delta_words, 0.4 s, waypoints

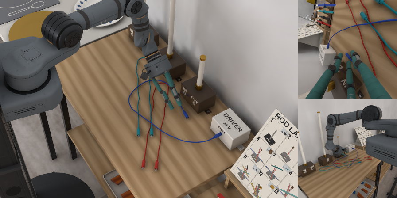R 127 1471 1220, 45 62 -64, -89 40 -24, 33. Base. Camera 1523, 1 76 65, 100 -1 0

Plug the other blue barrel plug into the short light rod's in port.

R right 2 down 1 near 2 tipaway 0 B500500500
